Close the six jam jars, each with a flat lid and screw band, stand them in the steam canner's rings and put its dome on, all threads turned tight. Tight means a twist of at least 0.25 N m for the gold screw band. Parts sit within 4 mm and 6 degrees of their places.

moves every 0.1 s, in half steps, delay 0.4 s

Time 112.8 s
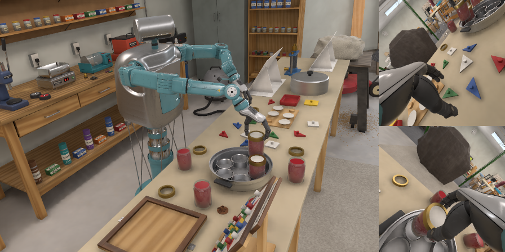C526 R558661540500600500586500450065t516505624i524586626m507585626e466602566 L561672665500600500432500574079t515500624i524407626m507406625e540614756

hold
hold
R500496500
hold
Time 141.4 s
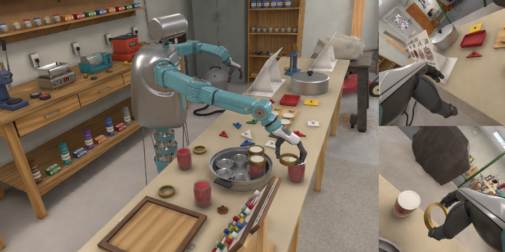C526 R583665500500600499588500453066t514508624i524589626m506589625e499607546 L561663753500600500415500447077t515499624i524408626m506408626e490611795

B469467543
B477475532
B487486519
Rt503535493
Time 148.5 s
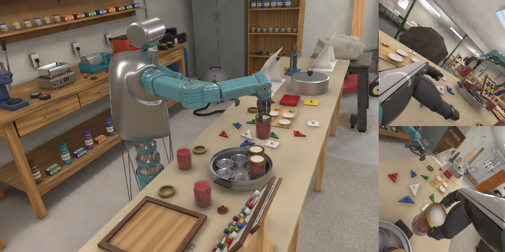C526 R570650567501600499541500591066t516508624i523589626m507588625e494602524 L540672666468514406405500532092t515506624i524400626m506400626e464652731

R447512599500420500500e555502566
R447512599500420500500e554504574
R447512599499422502500e550502581
R448512597499422502500e549504591
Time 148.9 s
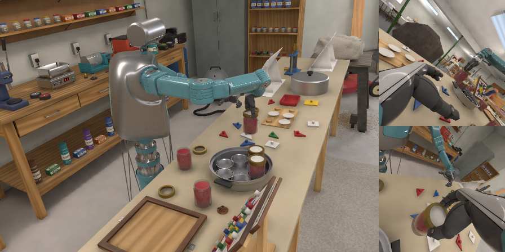C526 R559653587500600499484501599066t516508624i523589626m507588625e504602532 L542673663464508407407500536092t515506624i524400626m506400626e468651725

R448512597499422502500e542504598
R448512597502422501500e538506605
R451510594502426501500e530504608
R454510584500432500500e521504605
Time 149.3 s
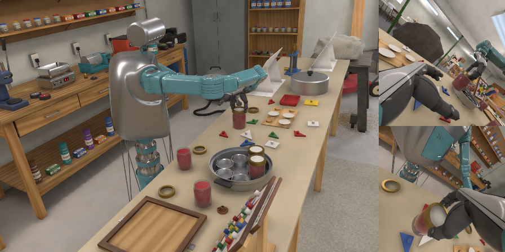C526 R548656608500600500432500574066t516508624i523589626m507588625e514602547 L542673663464509407407500536092t515506624i524400626m506400626e468651725

R465506564500448500500e512504586
R475504545500464500500e505502558
R489500522500482500500
R496498507
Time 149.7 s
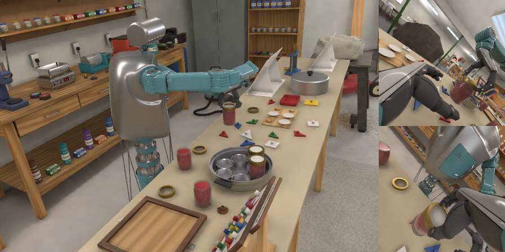C526 R538659628500600500403500526066t516508624i523589626m507588625e523604569 L542673663464509407407500536092t515506624i524400626m506400626e468651725

hold
hold
hold
L493502483
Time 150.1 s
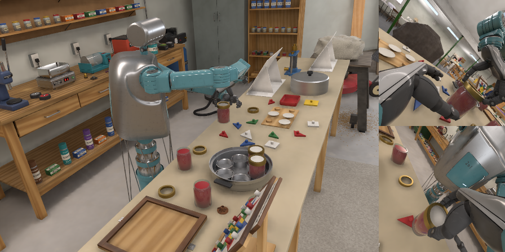C526 R532660638499600500400499497066t515508624i523589626m507588625e524604582 L542673663464509407407500536092t515506624i524400626m506400626e468651725

L484506464
L477510447
L477510442
L478508445
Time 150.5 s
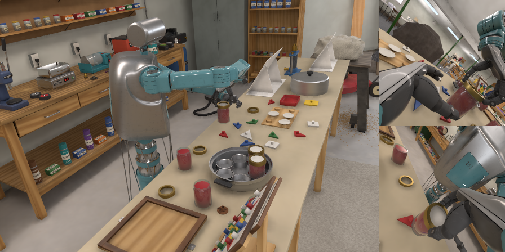C526 R532660638500600500400500498066t516508624i523589626m507588625e524604582 L542673663465509407407500536092t515506624i524400626m506400626e468652725

Rt501535493i499481499 L480508450t500497500i500502500m500502500
L481506454t500495500i500504500m500504500e494508494
L484504459t500495500i500504500m500504500
L486502464t500495500i500504500m500504500
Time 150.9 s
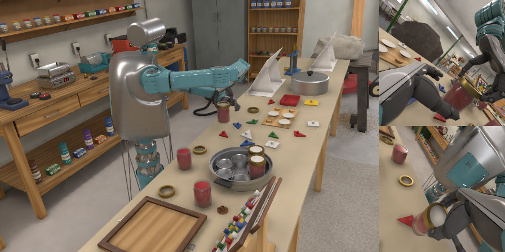C526 R532660638500600500400500498066t516508624i523589626m507588625e524604582 L538674653464509407407500536092t515506624i524400626m506400626e465655724

L487504469t500495500i500504500m500505500
L493502483t500495500
L497500495t500495500i500503500m500505500
Lt500495500i500503500m500505500
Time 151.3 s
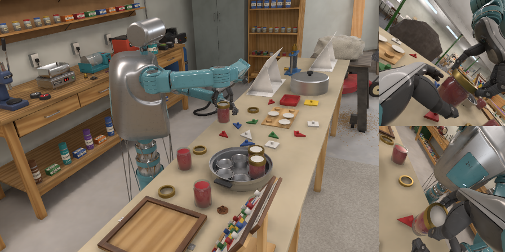C526 R532660638500600500400500498066t515508624i524589626m507589625e524604582 L534676643465509407407500536084t515502624i524403626m506403626e464657722

Lt500495500i500504500m500505500
Lt500501500m500505500
Lt500501500i500504500m500505500
Li500504500m500505500
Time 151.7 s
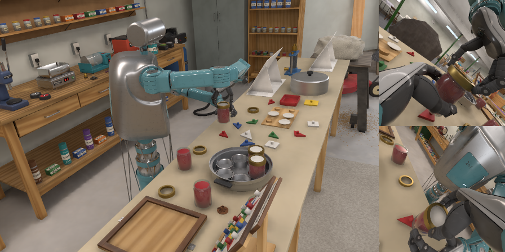C526 R532660638500600500400500498066t515508624i524589626m507589625e524604582 L532676639465509407407500536074t515497624i524407626m506408626e463659721

L500500500m500499500
Li500504500
Li500504500
Lt500493501i500501500m500504500
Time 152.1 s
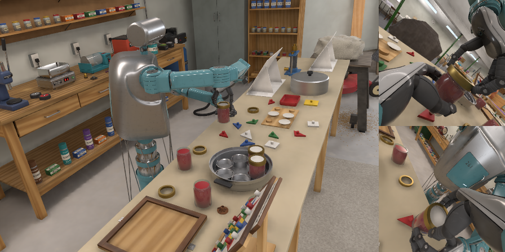C526 R532660638500600500400500498066t514508624i524588626m507588625e524604582 L532676639465509407407500536068t515496624i524411626m506413626e463659721

R500496500500512500500 L500500500500498500500t501480499i499507499m500510498
R500498500500536500500t504536493m499482497 L498500499500496500500t502467496i499514499m500516497
R501498498500564500500 L497500501500494500500t502464494i499517498m500517496
R501498498500588500500e489496417 L497500501500490500500t503464494i499518498m500518496
R501496498500602500500 L498498499500490500500i499519498
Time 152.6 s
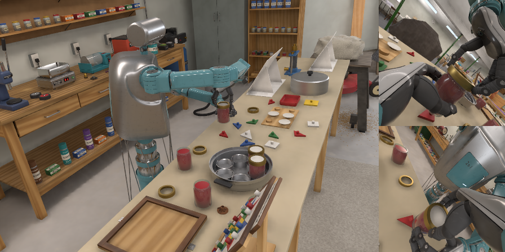C526 R532660638499600500400499498066t514508624i524588626m507589625e524604582 L532676639465509407407500536067t515496624i524415626m506413626e463659721

R501496498502606501500 L496498499500490500500m499519496
R501498498502606501500e469486406 L497500501500488500500
R501498498502606501500 L497500501500488500500
R501496498502598501500e468466435 L497498501500490500500
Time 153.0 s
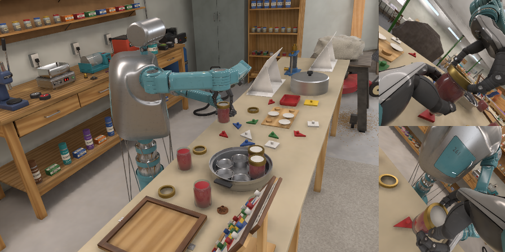C526 R532661638500600499412500547066t515508624i524589626m506588625e522604567 L532676639470509405405500530063t515493625i524415625m506415625e460660723

R501498498503588499500e474452458 L497500501500492500500
R501498498501580498500 L497500501500492500500
R498498499500574500500 L497500501500492500500
R498498499500570500500e492488491 L498500499500492500500
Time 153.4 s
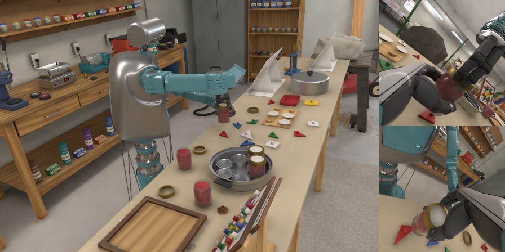C526 R532661638500600499459500591066t515508624i524589626m506588625e517602553 L532676639476509403403500524063t515493625i524415625m506415625e458662725

R498498499500570500500 L498498499498492499500
R498498499500578500500 L497500501498492499500
R500498500502586501500 L497498501500492500500
R502498501503594499500 L497500501500490500500
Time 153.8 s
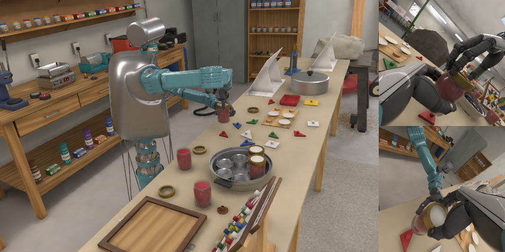C526 R532661638500600500517500599066t516508624i524589626m506588625e513593547 L532676639482509402402499518063t516493625i524415625m506415625e455662726

R501498503501600498500 L498498499500490500500
R499498502500604500500e536500591 L497500501500490500500
R499498502500606500500 L496500501500488500500
R499498502499606497500 L496500501500488500500
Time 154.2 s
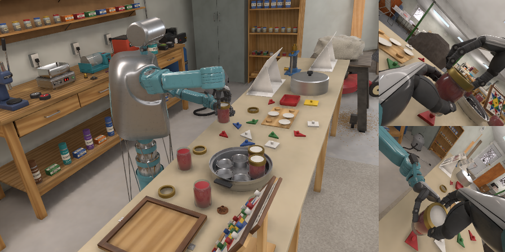C526 R532661637500600500566500575066t516508624i524589626m506588625e514594548 L532676639488509401401499512063t515493625i524415625m506415625e453663727

R499498502498606499500e520506609 L496500499500490500500
R499500502498606499500e508472607 L496500499500490500500
R500498500498606499500e494440603 L496500499500490500500
R500496500498596499500e485434592 L497498501500490500500
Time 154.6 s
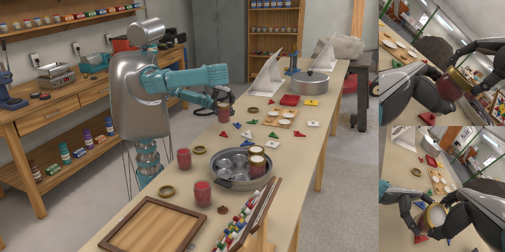C526 R532661638500600501599500512066t516508624i524588626m506588626e521595564 L532676640496509400400499504063t515493625i524415625m506415625e451664728

R500496500498576499500e486456565 L497500501500492500500
R502498501498548499500e490474539
R503498499498522499500 L500500500500498500500
R501496498
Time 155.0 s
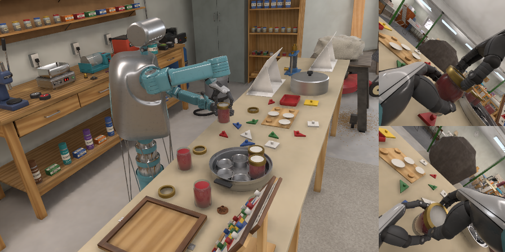C526 R532661638500600501581500441066t516508624i524588626m506588625e523591585 L532676639503509400400500497063t515493625i524415625m506415625e450665730

hold
Lt501465493m500518496
Lt501471496i499515499m500515498
Lt500489500i499506500m500506500
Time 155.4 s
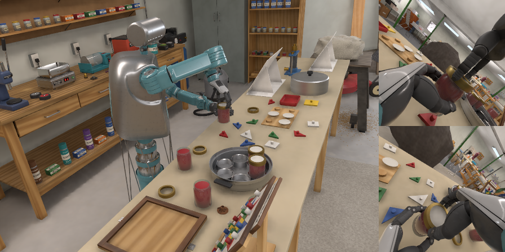C526 R532661638500600500553500415066t516508624i524588626m506588626e521585595 L532676639507509401400500493063t515493625i524415625m506415625e449665730

Lt500501500i500499500m499500500
Lt500501500i500499500m500499500
Lt500501500i500498500m500498500
Rt501536493 Lt500502500i500498500m500498500
Lt500505500i500495500m500495500
Lt500506500i500493500m500492500
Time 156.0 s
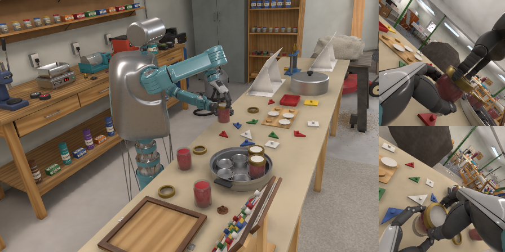C526 R532661638500600500553499415066t516508624i524588626m506588626e521585595 L532676639507509401400499493066t515495625i524413625m506414626e449665730

Lt500504500m500494500
hold
R499496502500498500500
R499496502500480500500
R500498500500456500500
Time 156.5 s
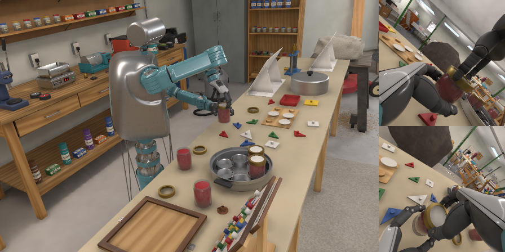C526 R532661638501600499553499415065t515508624i524588626m506588625e521585595 L532676639507509401400499493076t515499625i524409625m506408626e449665730

R501498498500432500500
R501498498500416500500e497480449
R501496498500408500500
R499496497500406500500e492482426
